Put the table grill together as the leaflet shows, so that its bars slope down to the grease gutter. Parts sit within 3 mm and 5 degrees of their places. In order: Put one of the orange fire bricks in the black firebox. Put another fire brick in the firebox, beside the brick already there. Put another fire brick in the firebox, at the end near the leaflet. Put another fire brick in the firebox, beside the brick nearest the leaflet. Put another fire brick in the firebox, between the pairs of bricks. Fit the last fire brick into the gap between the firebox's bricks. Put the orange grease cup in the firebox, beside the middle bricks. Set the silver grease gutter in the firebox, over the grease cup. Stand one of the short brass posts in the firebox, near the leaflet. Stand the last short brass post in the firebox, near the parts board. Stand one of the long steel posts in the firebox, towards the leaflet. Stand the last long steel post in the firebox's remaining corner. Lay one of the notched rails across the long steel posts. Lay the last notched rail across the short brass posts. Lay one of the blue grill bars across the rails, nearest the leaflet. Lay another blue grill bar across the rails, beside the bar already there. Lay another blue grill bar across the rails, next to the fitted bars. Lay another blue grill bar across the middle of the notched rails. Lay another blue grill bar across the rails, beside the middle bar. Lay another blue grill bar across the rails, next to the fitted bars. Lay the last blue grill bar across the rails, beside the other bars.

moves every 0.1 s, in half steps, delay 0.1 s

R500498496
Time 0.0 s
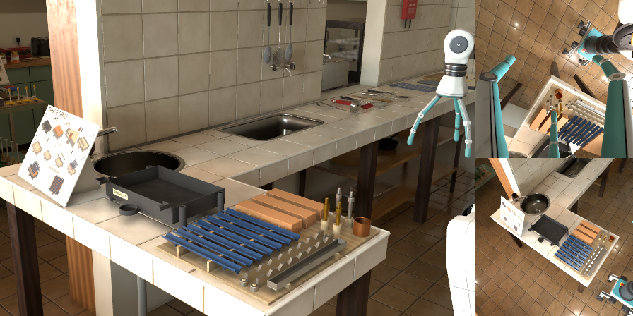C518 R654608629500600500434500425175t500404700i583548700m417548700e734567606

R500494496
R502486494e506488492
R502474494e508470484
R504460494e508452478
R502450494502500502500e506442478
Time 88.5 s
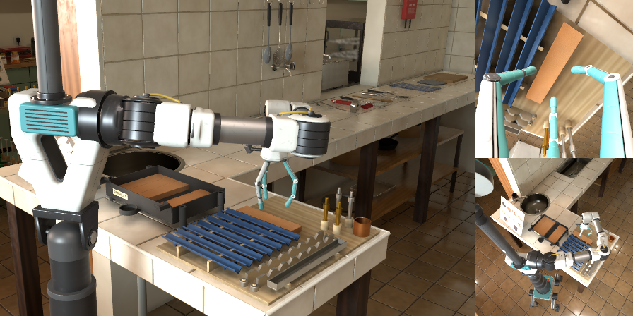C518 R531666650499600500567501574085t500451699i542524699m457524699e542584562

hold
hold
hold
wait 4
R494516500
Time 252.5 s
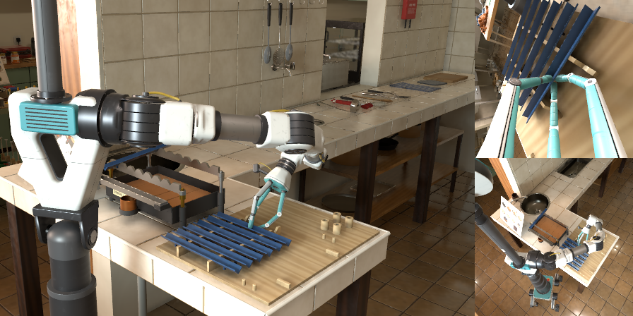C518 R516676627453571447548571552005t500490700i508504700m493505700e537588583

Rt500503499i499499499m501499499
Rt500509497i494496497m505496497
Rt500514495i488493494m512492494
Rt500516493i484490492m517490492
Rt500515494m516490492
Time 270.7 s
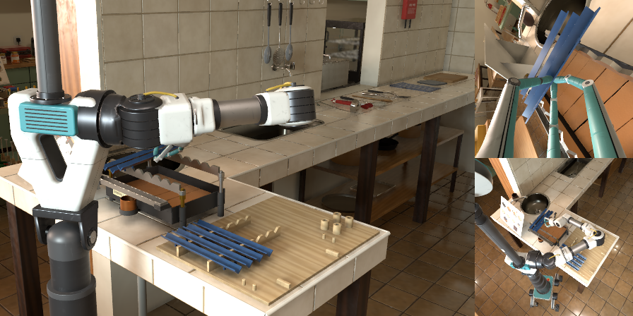C518 R436640685447564555552576462000t500492698i504503699m496503700e537572586

R498506498
R500514500502500498500
R500522500
R496522498500500498500t500509497i487492494m514492494
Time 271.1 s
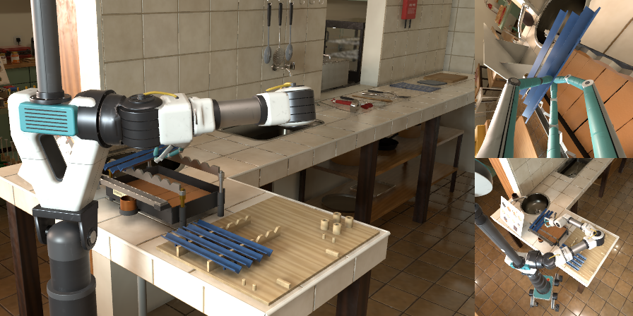C518 R437641686447564556553576462000t500492698i504503699m496503700e537572586

R496516496t500503499i495497498m505497498
Rt500499500i501500500m499500500
R496500498t500499500i501500500m499500500
Rt500498500i502500500m499500500
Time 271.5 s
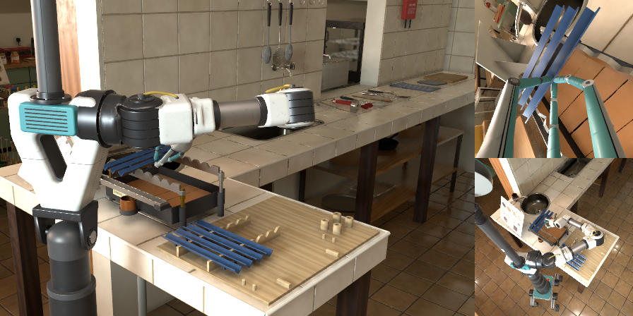C518 R437644686447564556553576462002t500490699i504504700m495504700e536573587

Rt500498500i502500500m498500500
Rt500495500i506503499m495502499
Rt500497500i508503499m492504499
hold
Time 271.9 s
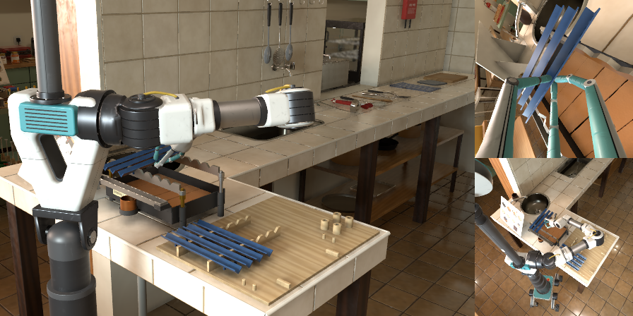C518 R437644686447564556553576462008t500487699i508505699m492505700e536573587

Ri502501501m498501500
Rt500500501
hold
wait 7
R502480488500498500500
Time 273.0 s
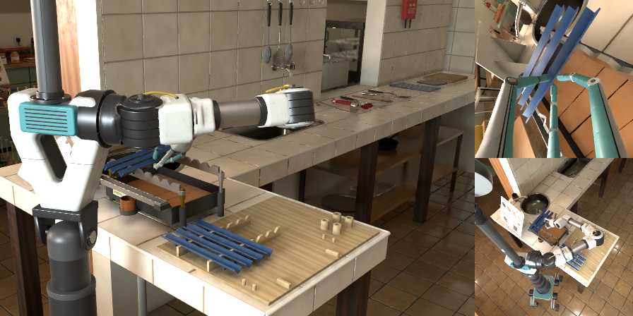C518 R437644686447564556553576462017t500485700i513508700m487507699e536573587

R512458478500494498500
R526434468500484498500
R540424458500474496500
R561442445500462496500
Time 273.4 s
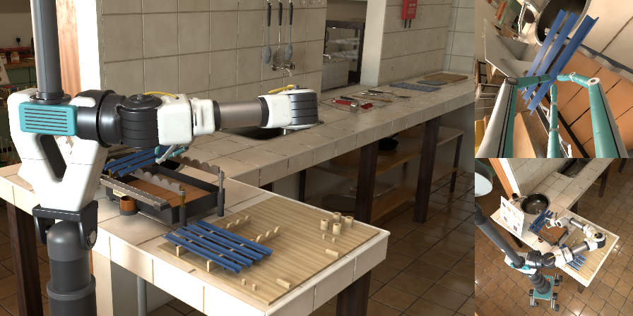C518 R440637682445565553556575465017t500485700i513508700m487507699e538573582

R577464429500456498500
R585484417500452498500
R587492413500450498500e513512414
R587496415498450498500
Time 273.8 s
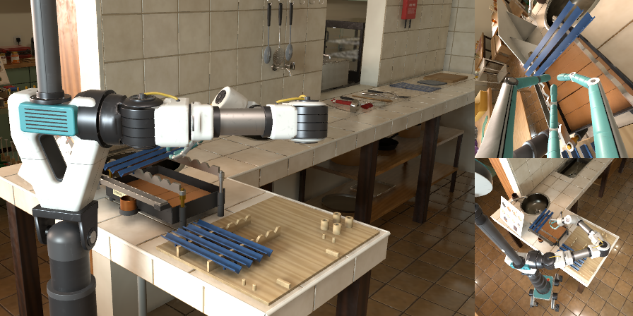C518 R453632669435567537564574480017t500485700i513508700m487507699e542576566

R587496415498450496500
R587498415498450496500
R587498415498450496500
R589498415496450496500
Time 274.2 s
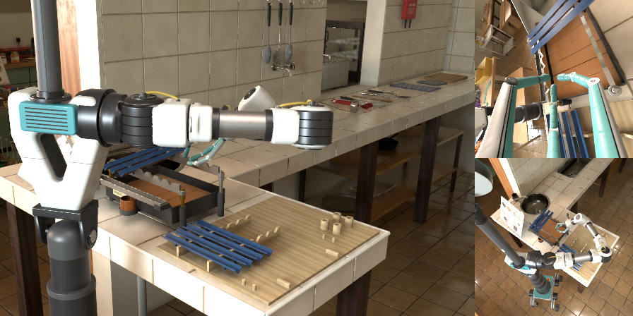C518 R468631653429568517569573499017t500485700i513508700m487507699e543577555

R587498417496450496500
R587498415494450494500
R585500415494450494500
R585508417494450494500
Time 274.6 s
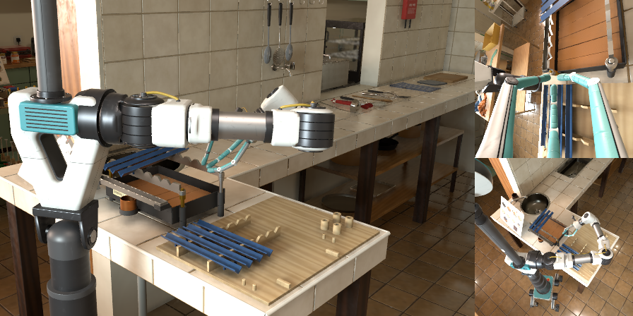C518 R484631636428569494567572518017t500485700i513508700m487507699e543577552

R583524419494450494500
R573548427494450494500
R563574437494450494500
R544596454494450494500e500510548
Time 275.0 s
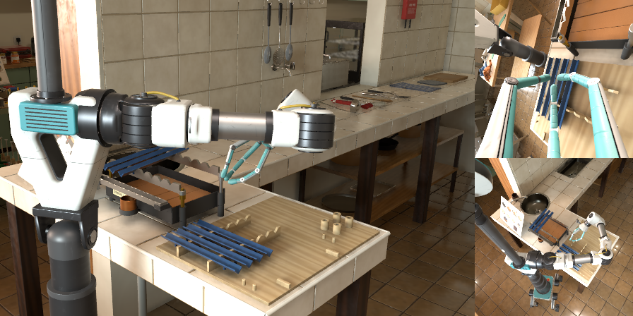C518 R498636621435570473561571535017t500485700i513508700m487507699e543577551

R530610468492452494500e495514560
R516616482494456494500e493518570
R506616490496462494500e491524572
R500600496498474496500
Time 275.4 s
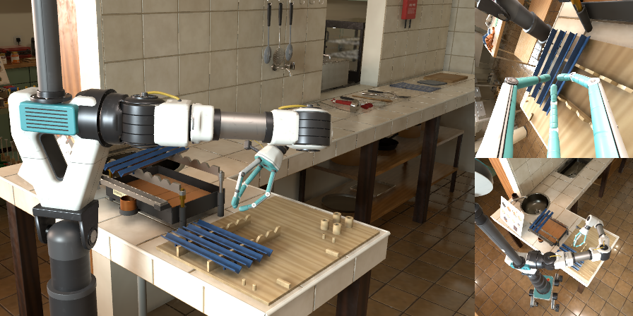C518 R504653615445570455552571547017t500485700i513508700m487507699e542580561

R498576498498484496500
R498544498
hold
hold
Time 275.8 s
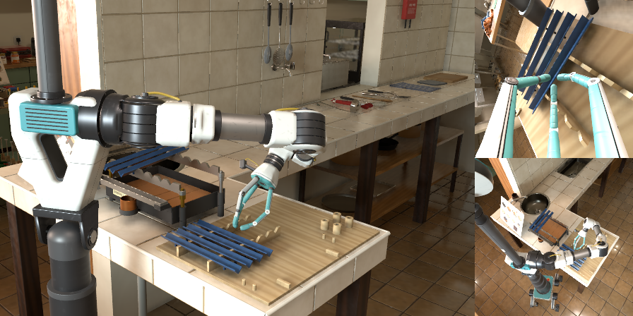C518 R505668614452570447547571552017t500485700i513508700m487507699e541584569

hold
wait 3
R498496500
hold
hold
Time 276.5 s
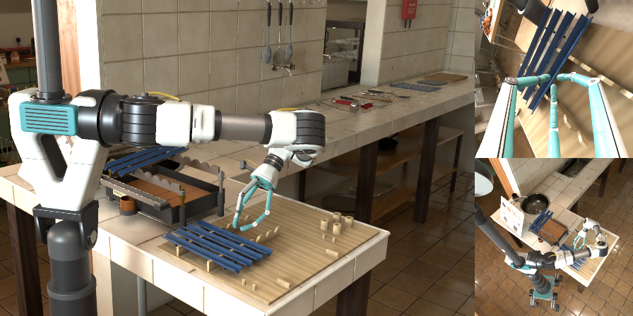C518 R505669614452570447547571552017t500485700i513508700m487507699e541584569

hold
R492514492
R486530484
R480540478
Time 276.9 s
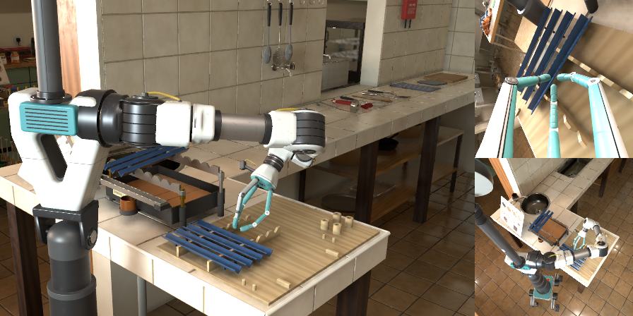C518 R505670614452571447547571552017t500485700i513508700m487507699e541584569

R480534478
R484520486
R490508492
hold
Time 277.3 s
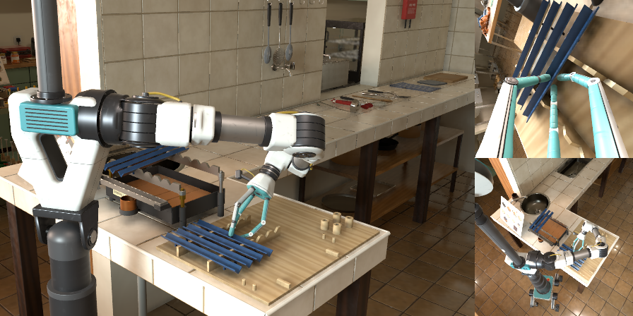C518 R502676611452570447547571552017t500485700i513508700m487507699e541586568

R498498498t500504500i497498500m502499500
Rt500506500i495497500m504498500
Rt500506500i495497500m504498500
Rt500501500i495497500m504498500
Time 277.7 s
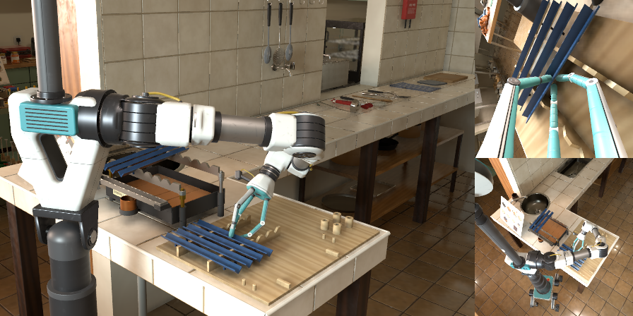C518 R502676611452570447547571552009t500489700i509505700m490506699e541586568

Ri495497500m504498500
Ri495497500m504497500
Rt500501499m504497500
Rt500503499i498499499m501499500
Rt500508498i492495496m507496497
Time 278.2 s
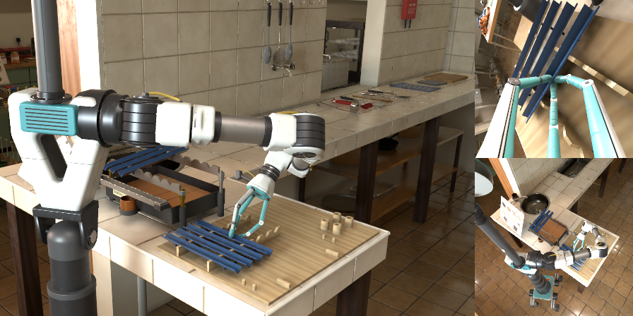C518 R502676611452570447547571552001t500490700i504502700m495503700e541586568

Rt500513496i485491493m513493494
Rt500515494i481489491m517490491
hold
Rt500515494m517491492
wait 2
R498474500
R498448500502502500500
R498416498502504500500t500513495
R498400496500508500500
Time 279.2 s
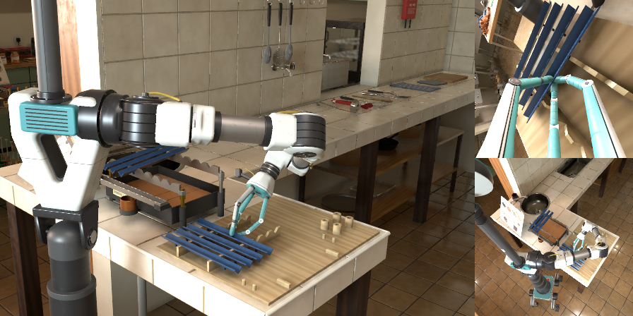C518 R502674611453571447548571552000t500492699i503503700m496503699e541585567

R496392498500514500500
R494392502500518500500
R488392508502526502500
R484394514502530502500
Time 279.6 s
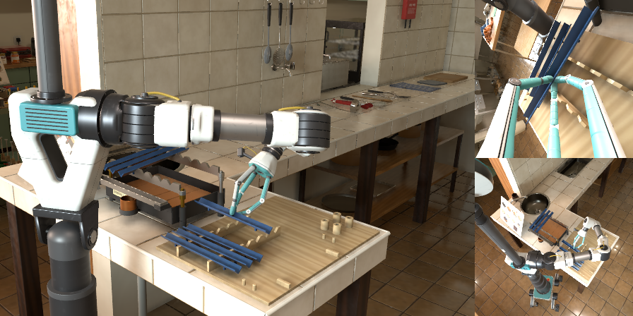C518 R502658611450571451551570550000t500492699i503503700m496503699e543581560

R474400522502538502500
R466410532502542502500
R454426546502546502500
R445442553502548502500
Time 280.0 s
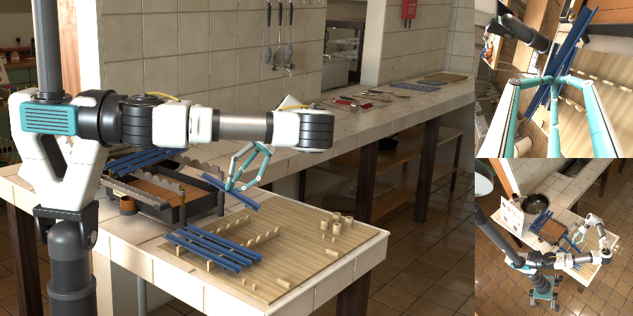C518 R498639616440572465561569539000t500492699i503503700m496503699e543578552

R437462563504548504500
R431480565504548504500
R429490567504548504500
R429496567504548504500
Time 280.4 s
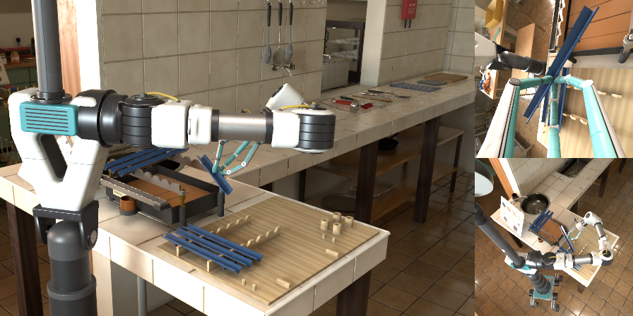C518 R487632628432572485568570522000t500492699i503503700m496503699e543577550

R429496569504550504500e502496492
R429498569506550504500e502496492
R427496569506550504500e500498496
R427498569506548504500e502500500
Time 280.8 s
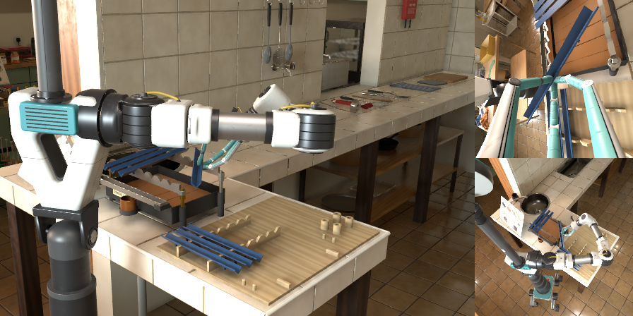C518 R475631642429570506571571502000t500492699i503503700m496503699e543577549

R427498569506548504500
R427498569504548504500
R425498569504548504500
R425498569506546506500
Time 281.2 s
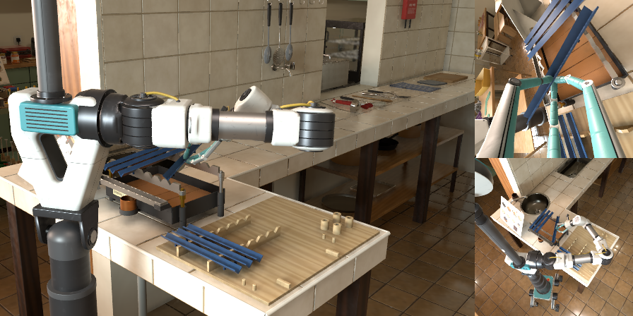C518 R464631656433569528567572484000t500492699i503503700m496503699e543577552

R425498571506544506500
R425498569506538504500
R431500561504532504500e493484570
R442508551504526504500
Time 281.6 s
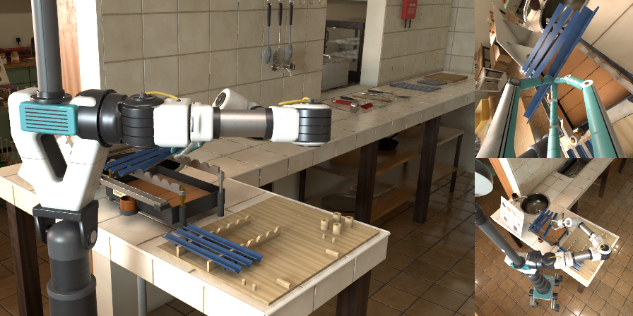C518 R452632670441566546559575469000t500492699i503503700m496503699e542576562

R460518534502520502500
R476528518502512502500
R488534506500508500500
R494534500
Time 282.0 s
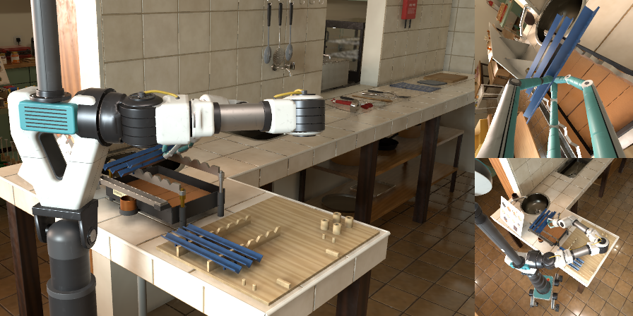C518 R445635678446564555553576463000t500492699i503503700m496503699e541574572

R496524498
hold
R498500496502500500500
R496496496
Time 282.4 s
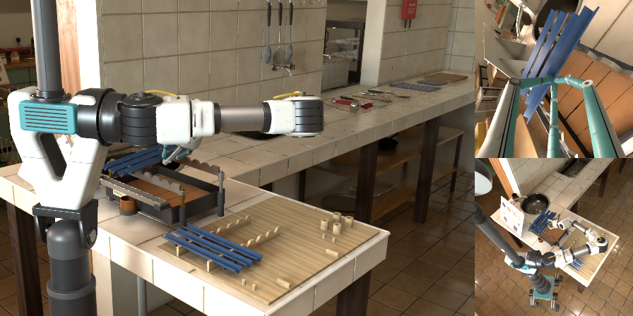C518 R444640678447564555552576461000t500492699i503503700m496503699e541575574

hold
hold
hold
hold
hold
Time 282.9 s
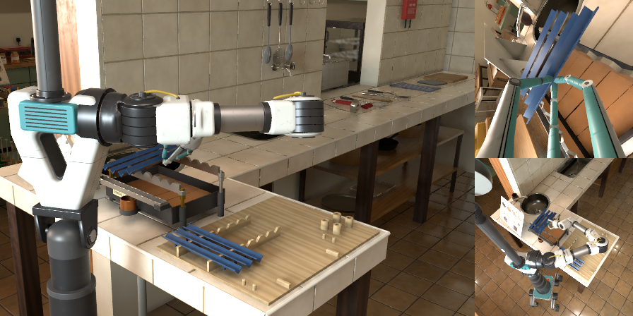C518 R444640678447564556552576462000t500492699i503503700m496503699e541575573

R494496496
hold
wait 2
R496506498500502500500
R496516498498502500500
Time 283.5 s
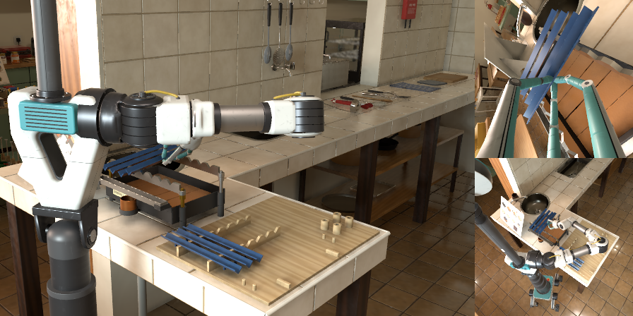C518 R444640678447564556552576462000t500492699i503503700m496503699e541575573

R496522498
R498522498498502498500t500510496i486491493m512492494
R498516498t500503499i495497498m504497498
Rt500499500i501500500m499500500
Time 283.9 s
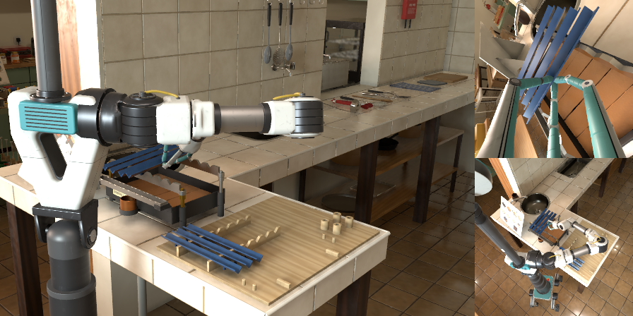C518 R444643678448565556552576461000t500492699i503503700m496503699e540576574

Rt500499500i501500500m499500500
Rt500498500i502500500m499500500
Rt500498500i502501500m499501500
Rt500495500i506503500m495503500
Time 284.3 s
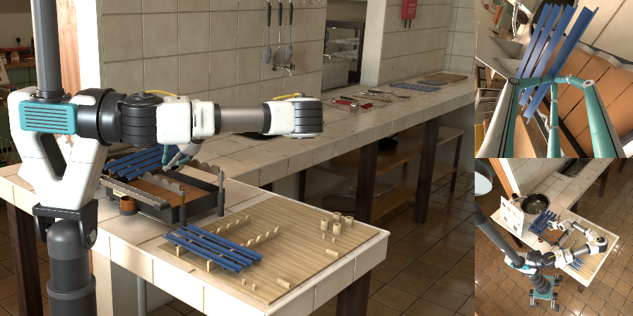C518 R445645678448565556552576460004t500490699i505505700m494505699e540576575

Ri509504499m493503500
Rt500498500i506502499m495501500
Ri502500499
hold
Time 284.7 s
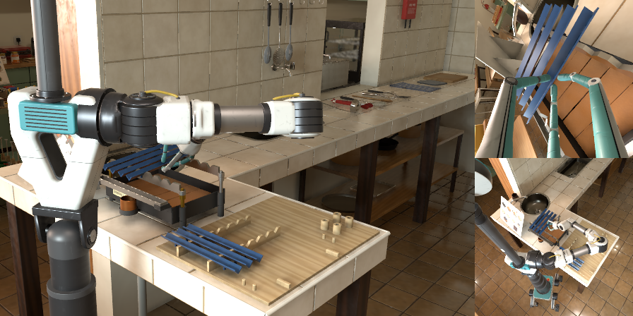C518 R445644678448565556552576460016t500486699i512507699m487507700e540576575

Ri499499500
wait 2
R502482490500498500500
R512462480500492500500
R522438472502482498500
R530426462500472498500
R543438446500462498500
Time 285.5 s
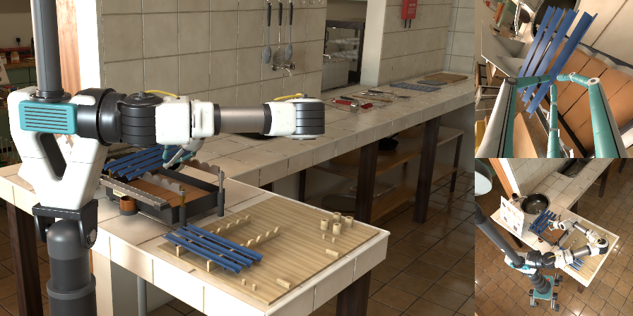C518 R447640676446565554554575462016t500486699i512507699m487507700e541576570

R557458429500456498500
R569480415500452498500
R571490409500450498500
R571496409500450498500
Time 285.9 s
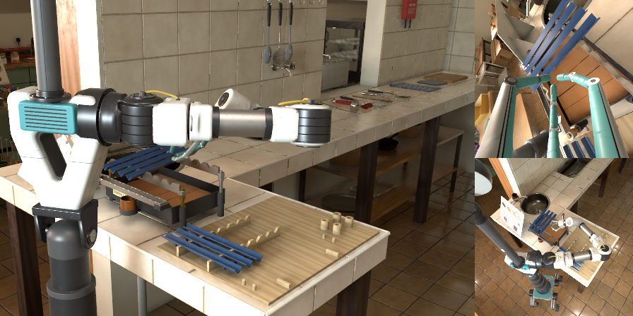C518 R456632664436566539563574476016t500486699i512507699m487507700e543577557

R571496411498450496500
R571498411498450496500
R571498411498450496500
R569498411496450496500
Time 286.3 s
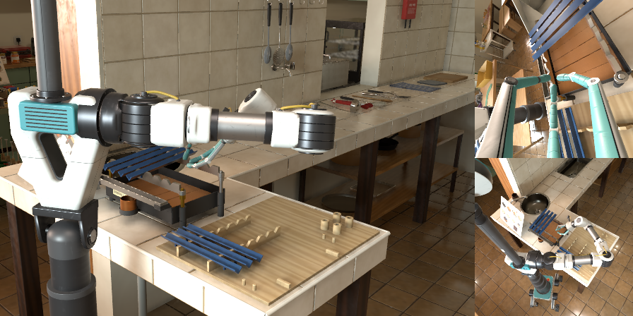C518 R468631647429568519568573495016t500486699i512507699m487507700e543577547

R569498411496450496500
R569498411496450494500
R569502411496450494500
R567514413494452494500
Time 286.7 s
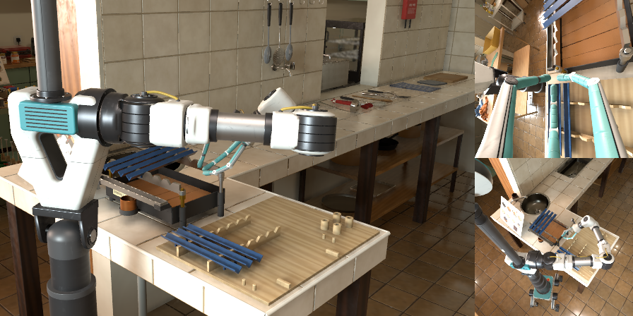C518 R480631630428569497568572515016t500486699i512507699m487507700e542577543

R563532417494450494500
R553558428494450494500
R543580442494450494500
R528598460494450496500
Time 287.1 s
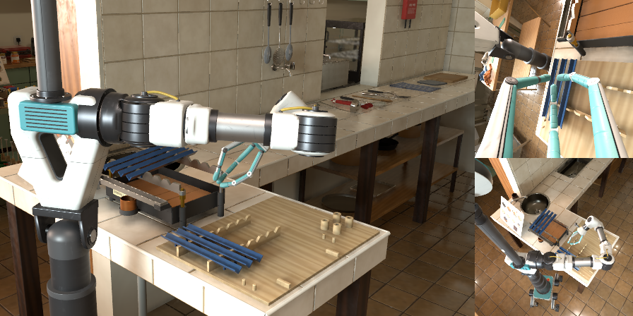C518 R492636614434571475563571532016t500486699i512507699m487507700e542577543

R518608474494452496500e503516568
R506612486496456496500e499518576
R500606494496462494500e497516576
R498590498498472494500
